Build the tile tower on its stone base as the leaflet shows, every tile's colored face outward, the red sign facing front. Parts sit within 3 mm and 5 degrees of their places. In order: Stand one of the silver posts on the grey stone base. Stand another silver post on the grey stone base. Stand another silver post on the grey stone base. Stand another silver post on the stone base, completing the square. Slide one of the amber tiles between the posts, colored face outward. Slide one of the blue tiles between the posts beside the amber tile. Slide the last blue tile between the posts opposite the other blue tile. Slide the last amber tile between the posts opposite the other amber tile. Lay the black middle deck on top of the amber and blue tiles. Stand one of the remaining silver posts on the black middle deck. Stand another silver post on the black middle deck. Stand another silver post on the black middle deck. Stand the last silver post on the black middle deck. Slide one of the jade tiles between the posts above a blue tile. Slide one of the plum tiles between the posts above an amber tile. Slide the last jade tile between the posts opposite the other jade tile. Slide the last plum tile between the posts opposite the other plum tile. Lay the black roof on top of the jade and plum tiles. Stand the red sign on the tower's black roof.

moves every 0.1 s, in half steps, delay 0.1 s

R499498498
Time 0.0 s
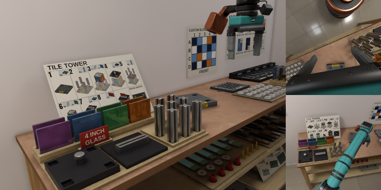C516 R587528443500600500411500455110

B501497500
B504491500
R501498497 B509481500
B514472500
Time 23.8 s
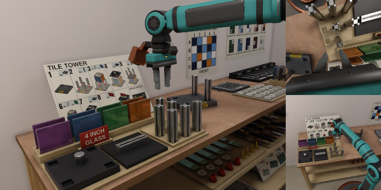C516 R517556456501600501421501439038

R487518473
R497510488
hold
hold
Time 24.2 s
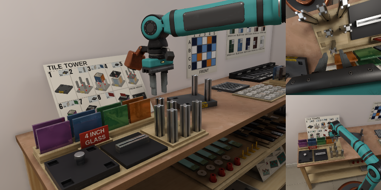C516 R515559453501600500421501439038

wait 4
R503498501
hold
hold
R503508501501498502500
R503522501
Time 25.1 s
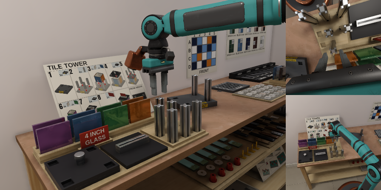C516 R515559453500600500421500439038

R503546498
R503562498
R503560498
R503544501
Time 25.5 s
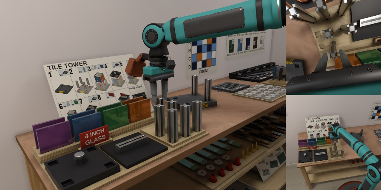C516 R515569453500600500421500438038

R502522499
hold
R502500499
hold
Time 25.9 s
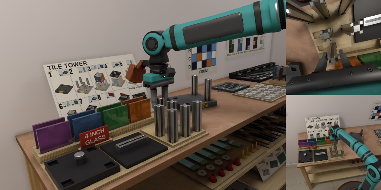C516 R515572453500600500421500438038

hold
R503498498500500500462
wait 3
R503492501
R503482501
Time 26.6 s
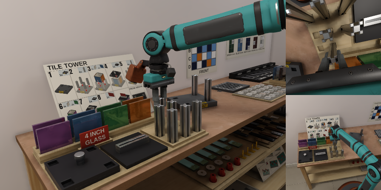C516 R516572453500600500421500438024

R503470501
R504456502
R512450514500502500500
R522450533500504500500
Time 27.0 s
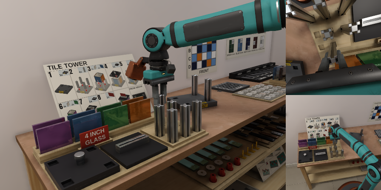C516 R516568453500600500421500438024

R539456558500510500500
R553464582500514500500
R566474602500518500500
R575486616500522500500
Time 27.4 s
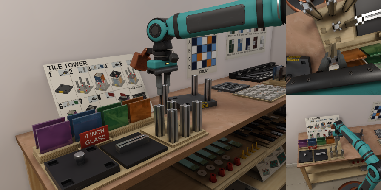C516 R522560464500600500418500443024

R581496624502526499500
R585502626502526499500
R584506622502524499500
R584508617502522499500
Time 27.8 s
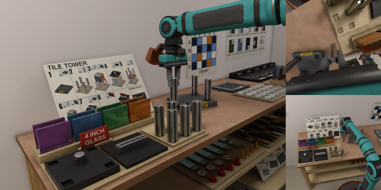C516 R534559483500600500411499455024

R575512604502516499500
R564516587502510499500
R547518562
R530518538502502499500
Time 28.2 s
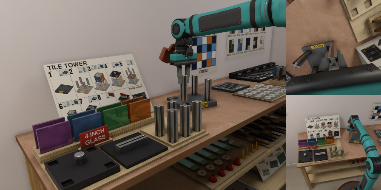C516 R548562503500600500406499465024

R515514519
R507508507
hold
hold
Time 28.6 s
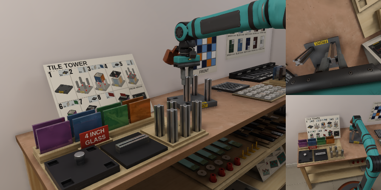C516 R551565507500600500406500465024

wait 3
R501498497
hold
hold
R501496497
hold
hold
R502504499
R502512499
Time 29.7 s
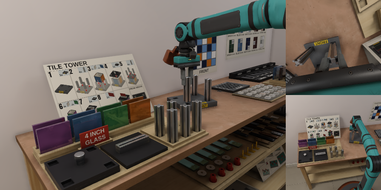C516 R551565507500600500406500465024

R502522499
R501524497
R499522498
R501516497
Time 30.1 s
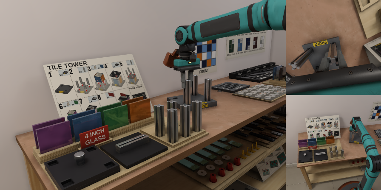C516 R551569507500600500406500465024

R502508499
hold
hold
R500500500500500500514
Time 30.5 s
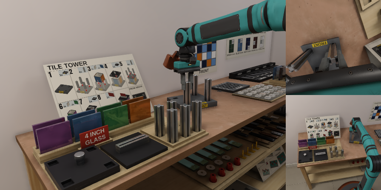C516 R551570507500600500406500465024

hold
hold
hold
R503496498
R502488499
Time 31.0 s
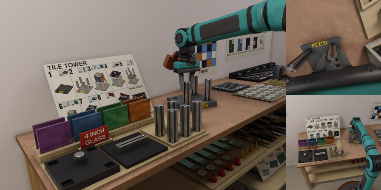C516 R551571507500600500406500465038

R502476499
R501454497
R502436496
R501430490
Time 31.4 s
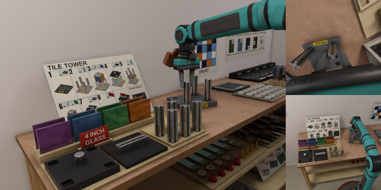C516 R551566507500600500406500465038

R499432481
R497442456500496500500
R497448427500494500500
R496460394500488500500
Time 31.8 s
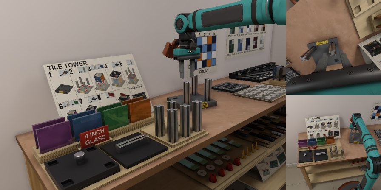C516 R550554501500600500407500464038

R495472371500484500500
R495490356500480500500
R493504350500478500500
R494514347498476501500
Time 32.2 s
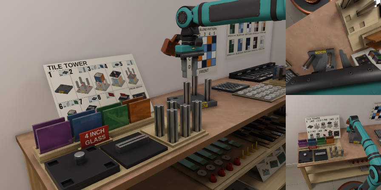C516 R549551477500600501411501454038

R492518349498476501500
R493516353498478501500
R491516361497482499500
R492516380497486499500
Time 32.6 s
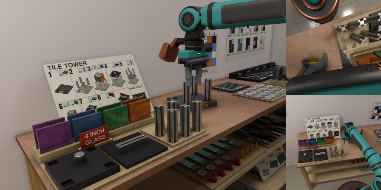C516 R548554454500600501418501443038

R493518404498490501500
R496518433
R498518461498498501500
R499512481
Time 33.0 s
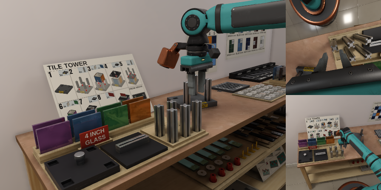C516 R546558438500600501421500439038

R500506493
hold
hold
hold
R502510499
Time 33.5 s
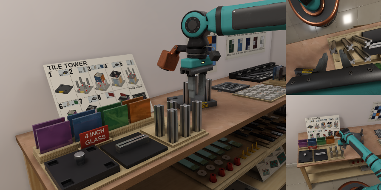C516 R546559437500600500421500439038

R502524499
R502546499
R502560499
R502560499
